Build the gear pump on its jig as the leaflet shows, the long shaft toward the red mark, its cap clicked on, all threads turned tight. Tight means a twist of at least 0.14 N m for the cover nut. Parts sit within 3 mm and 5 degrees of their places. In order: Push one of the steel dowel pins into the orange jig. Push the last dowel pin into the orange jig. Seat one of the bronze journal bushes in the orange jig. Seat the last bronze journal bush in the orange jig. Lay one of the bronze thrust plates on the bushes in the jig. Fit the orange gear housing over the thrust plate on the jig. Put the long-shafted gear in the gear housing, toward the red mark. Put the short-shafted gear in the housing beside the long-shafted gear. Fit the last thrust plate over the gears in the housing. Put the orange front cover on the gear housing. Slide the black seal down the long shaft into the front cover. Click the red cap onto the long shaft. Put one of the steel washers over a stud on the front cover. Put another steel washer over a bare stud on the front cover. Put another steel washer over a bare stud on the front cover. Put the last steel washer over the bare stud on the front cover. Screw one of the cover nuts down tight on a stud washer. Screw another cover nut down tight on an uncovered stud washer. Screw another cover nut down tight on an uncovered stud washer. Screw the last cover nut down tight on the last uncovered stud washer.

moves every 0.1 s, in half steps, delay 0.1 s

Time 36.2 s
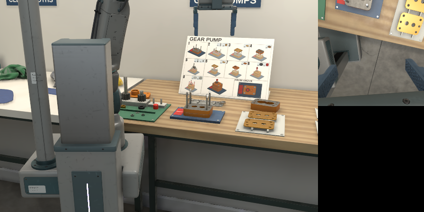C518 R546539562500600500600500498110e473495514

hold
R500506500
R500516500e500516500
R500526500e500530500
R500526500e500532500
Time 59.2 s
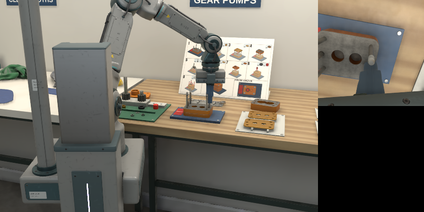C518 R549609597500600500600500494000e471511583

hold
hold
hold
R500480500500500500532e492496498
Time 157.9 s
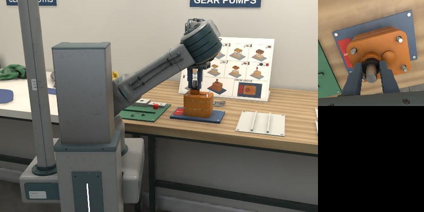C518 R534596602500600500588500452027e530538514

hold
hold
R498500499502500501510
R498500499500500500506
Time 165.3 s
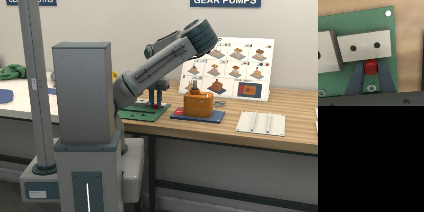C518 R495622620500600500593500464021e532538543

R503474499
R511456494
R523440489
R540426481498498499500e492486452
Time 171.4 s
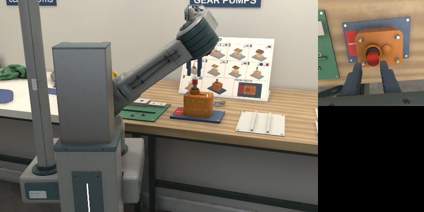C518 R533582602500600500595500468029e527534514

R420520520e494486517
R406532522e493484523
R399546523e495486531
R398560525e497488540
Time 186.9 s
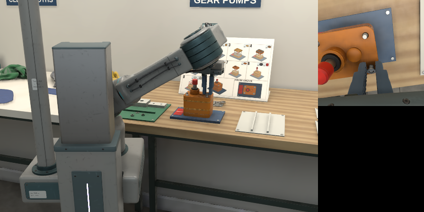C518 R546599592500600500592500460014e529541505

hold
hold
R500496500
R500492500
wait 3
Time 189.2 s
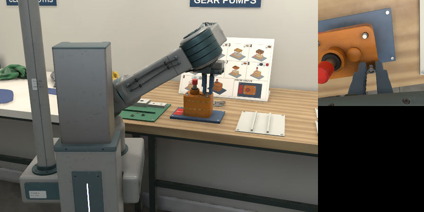C518 R546598592500600500592500460014e529540505

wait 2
R501504498
R501508498
R501512498
R502512501
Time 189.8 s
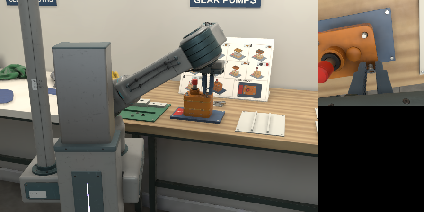C518 R546599592500600500592500460014e529541505

R502516501
R502500501
hold
hold
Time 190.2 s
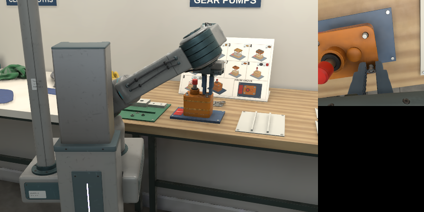C518 R546599592500600500592500460014e529541505

hold
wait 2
R501496498
R501492498
hold
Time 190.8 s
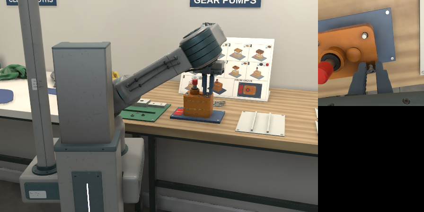C518 R546599592500600500592500460014e529540505

hold
hold
R499500502
R498502504
R496506503
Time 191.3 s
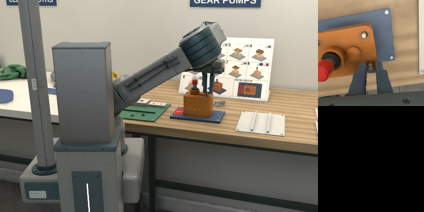C518 R546598592500600500592500460014e529540505

R497508501
R500508500
R500508500
R499512502
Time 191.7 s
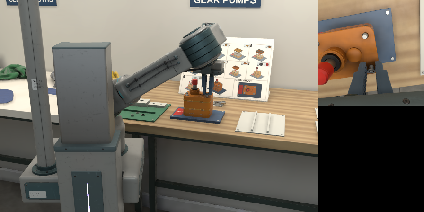C518 R546599592500600500592500460014e529540505

R500514500
R500500500
hold
hold
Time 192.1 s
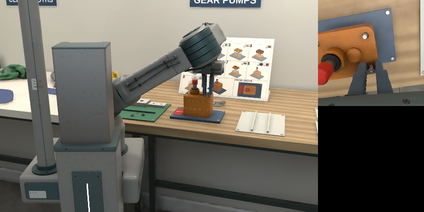C518 R546599593500600500592500460014e529540506

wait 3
R497496501
R497492501
R500492500
hold
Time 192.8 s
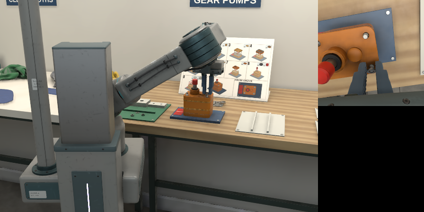C518 R546599593500600500592500460014e529540506

hold
hold
hold
R500504500
R500510500
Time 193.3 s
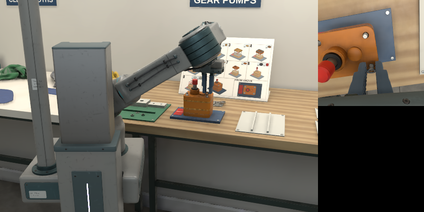C518 R546598592500600500592500460014e528539506

R500512500
R500512500
R500514500
R500518500
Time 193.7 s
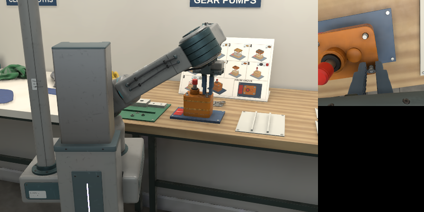C518 R546599592500600501592500460014e529540506

R500500500
hold
R500500500
hold
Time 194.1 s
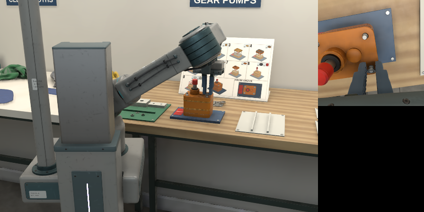C518 R546599592500600500592500460014e528539506

hold
hold
R498496499
R498492499
R500492500
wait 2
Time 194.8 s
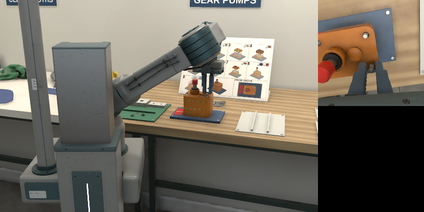C518 R546598592500600500592500460014e528539506

hold
R498502499
R499506497
R499510497
R499512497
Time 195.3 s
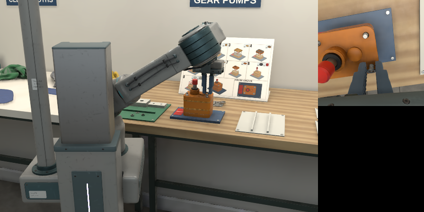C518 R546599592500600500592500460014e528539505

R500512500
R500516500
R500518500
R500500500
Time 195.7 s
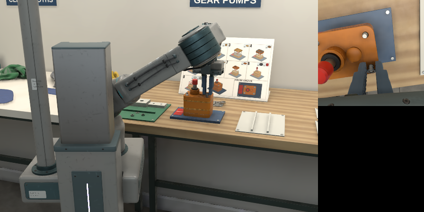C518 R546599592500600501592500460014e528539505

hold
hold
hold
hold
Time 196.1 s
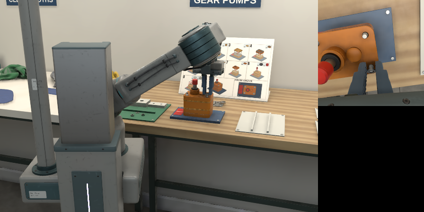C518 R546599592500600500592500460014e528539505

hold
R500496500
R500492500
hold
hold
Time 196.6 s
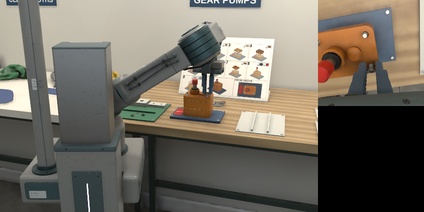C518 R546598592500600500592500460014e528539505

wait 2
R500504500
R500508500
R500512500
R500512500
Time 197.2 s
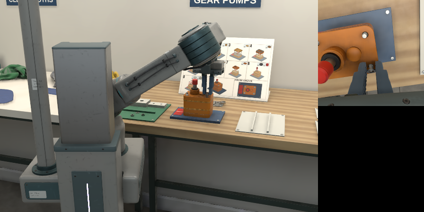C518 R546599592500600500592500460014e528539505

R500514500
R500518500
R502500501
R500500500
hold
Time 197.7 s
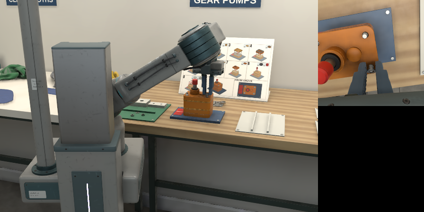C518 R546599592500600500592500460014e528539506

hold
hold
hold
R500498500495502502500
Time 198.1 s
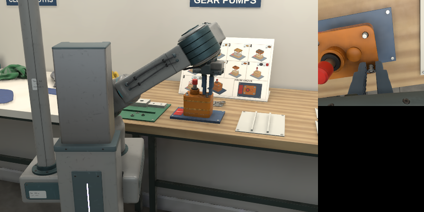C518 R546599592500600500592500460014e528539505

R500496500489502504500
R500498500483500508500
R500498500481498509500
R500500500477500511500
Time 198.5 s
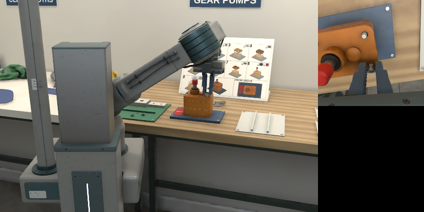C518 R546599592496600492592500460014e528538509

R499500502474500512500
R499502502473500511500
R500502500475500510500
R500500500481500509500
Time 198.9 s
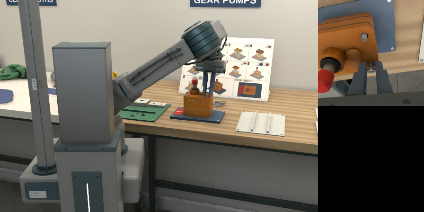C518 R546599592489596474592500460014e531537520

R500500500489500506500e502496528
R500500500495500502500
hold
hold
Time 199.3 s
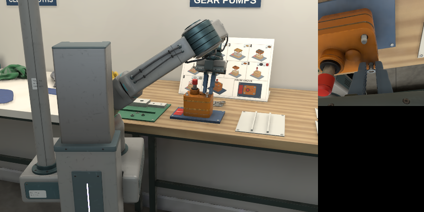C518 R546599592486593467592500460014e532537526

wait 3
R501502503
R501504503
R499506502
R500508500
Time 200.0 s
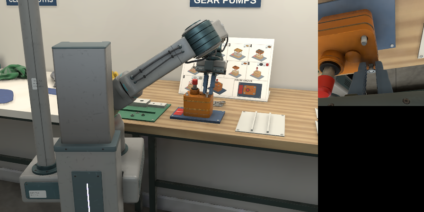C518 R546600592486593467592500460014e532537526

R500508500
hold
hold
hold
R500500500500500500511
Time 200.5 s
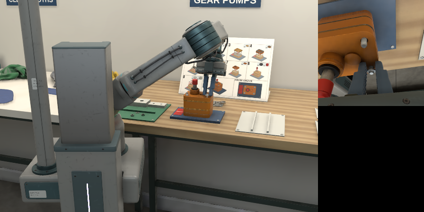C518 R546601592486593467592500460014e532538526

hold
hold
hold
R497492501e493490506
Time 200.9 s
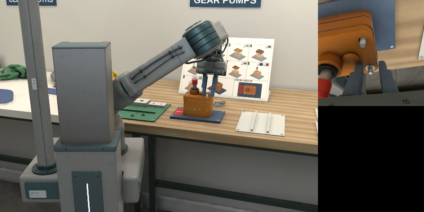C518 R546601592486593467592500460024e532538526

R497478501e479470508
R488468497e471460502
R475470486503500499500e470462484
R456478477505498498500
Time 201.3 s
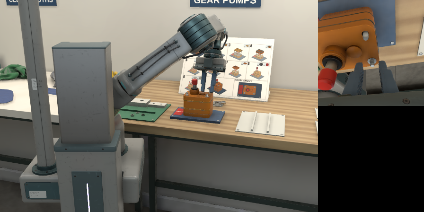C518 R545597592486593467592500460025e529533527

R433480473508496497500
R410484480511496496500
R392488491514494493500e451462448
R381496508517494492500e455468464
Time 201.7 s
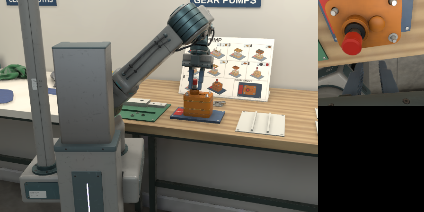C518 R531593587489596473593500462025e521525518

R376502528518494495500e465472486
R379510545518494495500e474474508
R383516556518494495500e483476527
R386528559518494495500e485478542
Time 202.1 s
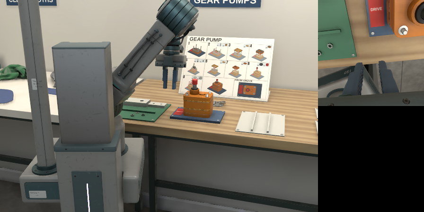C518 R506594593495599485594499467025e513519515

R390540561518494495500e485478555
R398554552515494496500e485480561
R410568542514494498500e485482566
R432576528512496499500e488486563
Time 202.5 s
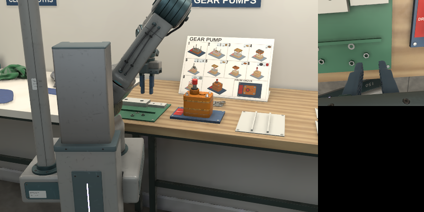C518 R485603603499600495596499471025e509514525

R454574518507498499500e491492557
R476562509504500500500e497498545
R489546504e501502531
R497528501
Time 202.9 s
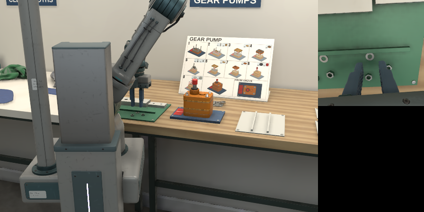C518 R476617605500600499596500472025e507512536

hold
hold
hold
R500500500
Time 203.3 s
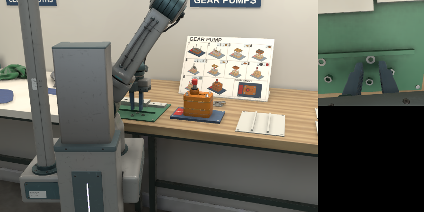C518 R476619605500600500596500472025e507512539

hold
R500504500
R500508500
R499510502
R499510502
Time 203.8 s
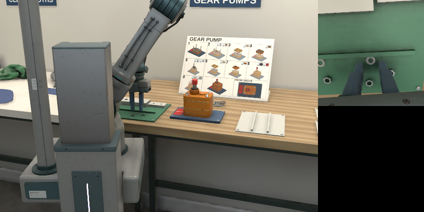C518 R476620606500600500596500472025e507512539

R500510500
R500510500
R502510501
R502510501
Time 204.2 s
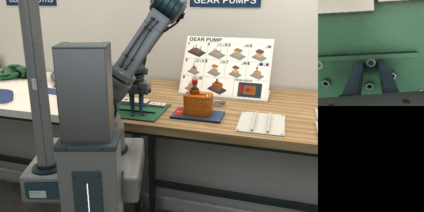C518 R476622606500600500596500472025e507512541

R500508500
R498506499
R500500500
hold
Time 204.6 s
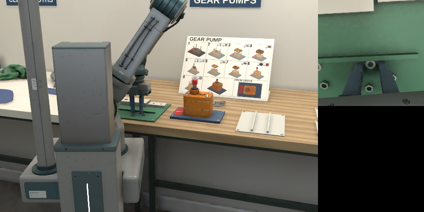C518 R476623606500600500596500472025e507512542

hold
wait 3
R498500499500500500475
hold
hold
